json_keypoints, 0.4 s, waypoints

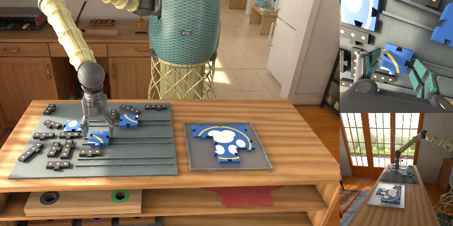R 770 -324 57, 0 0 -100, -9 100 0, 83. Base. Camera 1680 -42 725, -85 -2 -53, -3 100 2
{"arm": {"points": [769.4, -324.1, 177.0, 774.1, -375.1, 56.9, 765.0, -272.6, 57.1]}, "base": [0.0, 0.0, 0.000]}

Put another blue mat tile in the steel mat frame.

{"arm": {"points": [770.0, -323.9, 157.5, 774.8, -375.0, 37.4, 765.6, -272.5, 37.6]}}
